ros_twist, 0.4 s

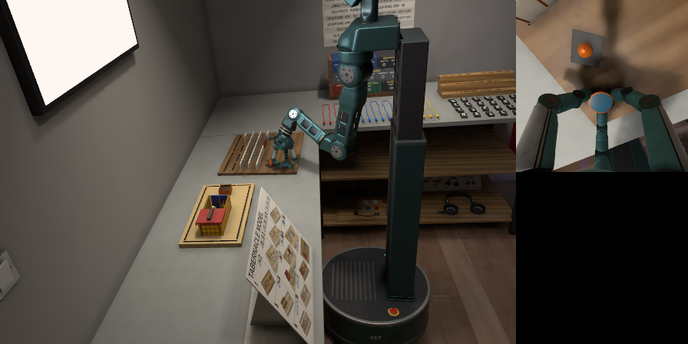R 396 -134 30, -1 0 -100, -86 -51 0, 34, tips 0 -27 152, 21 12 152, -22 13 152. Base. Camera 107 1624 992, 21 -85 -48, -98 -17 -11

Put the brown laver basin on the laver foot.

twist: {linear: {x: 0.000, y: 0.000, z: 0.043}, angular: {x: 0.00, y: 0.00, z: 0.00}}
gripper: {position: 0.019}
thumb: {thumb_x: 0.000, thumb_y: 0.000, thumb_z: 0.000}
index: {index_x: 0.000, index_y: 0.000, index_z: 0.000}
middle: {middle_x: 0.000, middle_y: 0.000, middle_z: 0.000}
cmd_vel: {linear: {x: 0.000, y: 0.000}, angular: {z: 0.000}}
